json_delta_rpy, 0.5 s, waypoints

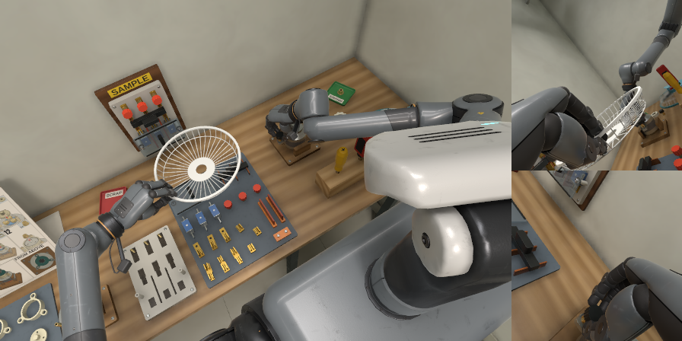R 575 -166 105, 0 -1 -100, 94 35 0, 19, tips 17 28 123, 25 64 124, 6 63 124, -13 40 66. L 491 209 230, 24 -64 -73, -25 68 -69, 0, tips 17 -42 123, 24 -54 124, 6 -51 124, -14 -43 57. Base. Camera 58 140 928, 47 -18 -87, -50 -86 -9

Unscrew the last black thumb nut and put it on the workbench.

{"right": {"position": {"x": -0.8, "y": -0.9, "z": 2.7}, "rotation": {"roll": 0.3, "pitch": 0.4, "yaw": 36.6}, "grip": 0.02, "thumb": {"thumb_x": 1.0, "thumb_y": 16.0, "thumb_z": -4.1}, "index": {"index_x": -1.0, "index_y": -8.2, "index_z": -2.1}, "middle": {"middle_x": 0.0, "middle_y": -7.6, "middle_z": -3.0}, "ring": {"ring_x": -0.1, "ring_y": 0.0, "ring_z": -5.8}}, "left": {"position": {"x": -0.4, "y": -0.1, "z": 0.6}, "rotation": {"roll": -0.2, "pitch": -0.1, "yaw": 0.0}, "grip": 0.01, "thumb": {"thumb_x": 9.4, "thumb_y": -46.0, "thumb_z": -32.0}, "index": {"index_x": -3.0, "index_y": 31.8, "index_z": -21.8}, "middle": {"middle_x": 0.0, "middle_y": 27.1, "middle_z": -21.0}, "ring": {"ring_x": 0.1, "ring_y": -0.1, "ring_z": 0.0}}}
